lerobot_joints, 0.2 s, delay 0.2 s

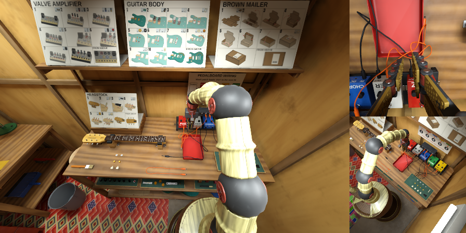R joints 0 24 17 89 0 50 8, 650 -2 176, 0 -1 -100, 14 99 -1, 18. Torso joints 246. Base. Camera 59 183 900, 70 -8 -71, -11 -99 0
{"j1.pos": 0.1, "j2.pos": 23.7, "j3.pos": 16.7, "j4.pos": 88.8, "j5.pos": -0.5, "j6.pos": 50.4, "j7.pos": 8.3, "grip.pos": 13, "t1.pos": 246.4, "forward.pos": 0.0, "left.pos": 0.0, "turn_left.pos": 0.0}

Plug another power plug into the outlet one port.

{"j1.pos": -5.7, "j2.pos": 21.6, "j3.pos": 20.3, "j4.pos": 94.2, "j5.pos": 0.0, "j6.pos": 43.7, "j7.pos": 13.7, "grip.pos": 13, "t1.pos": 246.4, "forward.pos": -0.1, "left.pos": 0.0, "turn_left.pos": 0.0}
